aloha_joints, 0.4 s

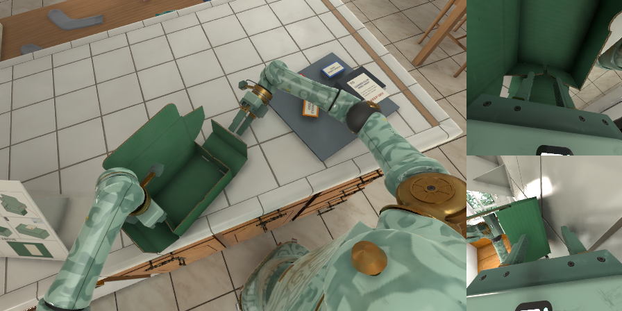R joints 58 43 -46 69 152 -98 37, 542 -207 971, -5 90 -44, 3 -44 -90, 66. L joints 94 33 -83 96 125 -115 15, 506 141 1004, 2 -1 -100, -100 -6 -2, 40. Torso joints 321. Base. Camera 236 65 1648, 33 -27 -91, -71 -71 -5
[1.649, 0.569, -1.457, 1.673, 2.189, -2.014, 0.258, 0.36, 1.021, 0.758, -0.804, 1.213, 2.654, -1.703, 0.650, 0.60, 0.321, 0.000, 0.000, 0.000]

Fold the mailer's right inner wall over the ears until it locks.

[1.632, 0.569, -1.458, 1.673, 2.164, -2.002, 0.253, 0.36, 0.987, 0.705, -0.793, 1.250, 2.619, -1.619, 0.635, 0.63, 0.320, 0.000, 0.000, 0.001]
